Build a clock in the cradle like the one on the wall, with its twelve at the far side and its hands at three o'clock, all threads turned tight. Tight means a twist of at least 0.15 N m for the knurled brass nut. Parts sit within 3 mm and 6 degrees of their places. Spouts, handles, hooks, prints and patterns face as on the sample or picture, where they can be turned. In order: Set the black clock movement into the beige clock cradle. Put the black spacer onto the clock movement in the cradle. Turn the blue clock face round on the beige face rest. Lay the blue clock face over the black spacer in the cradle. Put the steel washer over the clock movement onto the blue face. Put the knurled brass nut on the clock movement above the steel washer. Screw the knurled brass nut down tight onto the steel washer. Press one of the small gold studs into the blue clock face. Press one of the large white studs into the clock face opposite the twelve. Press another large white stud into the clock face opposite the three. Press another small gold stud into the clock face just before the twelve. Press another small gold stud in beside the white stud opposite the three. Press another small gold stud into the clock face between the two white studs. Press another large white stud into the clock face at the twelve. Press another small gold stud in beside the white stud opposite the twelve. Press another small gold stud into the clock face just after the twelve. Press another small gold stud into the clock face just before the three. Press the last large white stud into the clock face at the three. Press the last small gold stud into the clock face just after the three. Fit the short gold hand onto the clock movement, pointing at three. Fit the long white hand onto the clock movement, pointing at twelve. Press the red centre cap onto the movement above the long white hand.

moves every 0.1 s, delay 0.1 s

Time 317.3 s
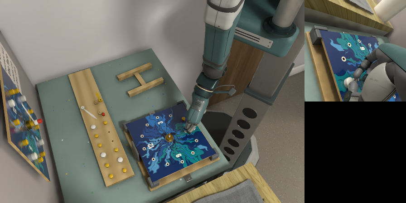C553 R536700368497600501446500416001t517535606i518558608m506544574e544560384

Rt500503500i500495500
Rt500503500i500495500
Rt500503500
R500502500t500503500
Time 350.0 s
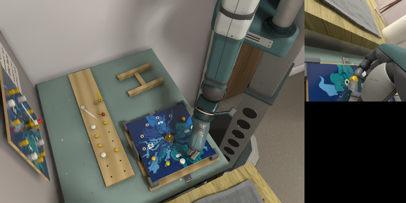C553 R534700343487599500466495406003t518534605i518560608m506544569e551561379

R500507500500500500500t499501500
R500504501t500501500i500499500
Rt500499500i500501500
R500499500t501497501i500503500
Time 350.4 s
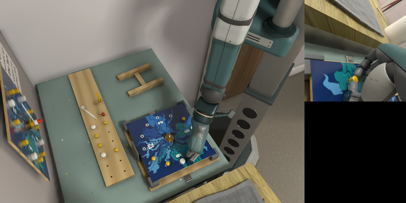C553 R534703343486599500466495406003t518534606i518560608m506544569e550564378

R501497500
R501494500t500499500
R500492500500501499500t499505500i500495500m500499506
R499494500499509492500i500495500
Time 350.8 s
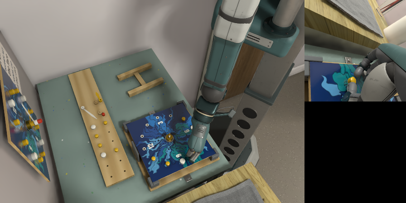C553 R534701343487599500466496406007t518532606i518562608m506544569e551562378

R498496500499516487500i500495500m500500504
R499498500499513490500i501495500
Ri501495500
Rt500501500i501495500
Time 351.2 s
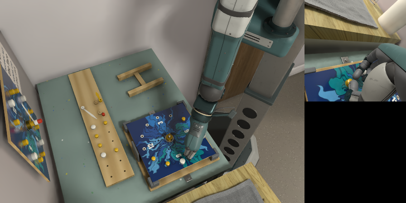C553 R534700343500600500451500413000t517537606i519556608m506543574e550560380

Rt500498499i500499499
R499501501t500502500i500497500
R500505500t500504500i500498500
R500509500t500503500
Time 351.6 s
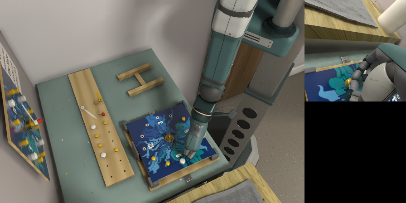C553 R534700343500600500451500413000t517537606i519552608m506543574e550560380

R500510500t500504500
R501513501
hold
R500512501
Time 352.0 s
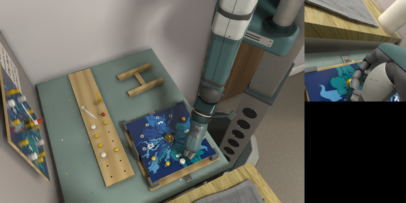C553 R534701343500600499451499413000t517540605i520551606m506544574e550562379

hold
hold
R500503501t501491503i498512502
R498495501t501490502i498513502
R490489501501499503500t501483502i497521501
